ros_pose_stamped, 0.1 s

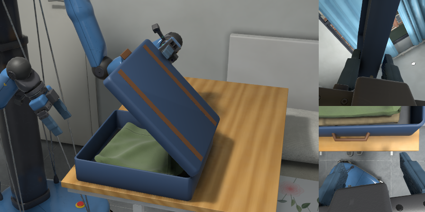R 417 -95 146, 35 36 -86, 64 -77 -6, 90. L 538 242 313, 56 -82 8, 57 45 68, 38. Base. Camera 1593 -770 886, -64 61 -46, 69 72 -1
right_pose: {position: {x: 0.4167, y: -0.0947, z: 0.1458}, orientation: {x: -0.910, y: -0.322, z: -0.235, w: 0.116}}
right_gripper: {position: 0.0900}
left_pose: {position: {x: 0.5376, y: 0.2423, z: 0.3129}, orientation: {x: 0.516, y: 0.441, z: -0.080, w: 0.729}}
left_gripper: {position: 0.0381}
base: {forward: 0.0000, left: 0.0000, turn_left: 0.000}

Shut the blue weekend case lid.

right_pose: {position: {x: 0.4166, y: -0.0947, z: 0.1461}, orientation: {x: -0.910, y: -0.322, z: -0.235, w: 0.116}}
left_pose: {position: {x: 0.5191, y: 0.2321, z: 0.2924}, orientation: {x: 0.552, y: 0.410, z: -0.054, w: 0.724}}
left_gripper: {position: 0.0380}
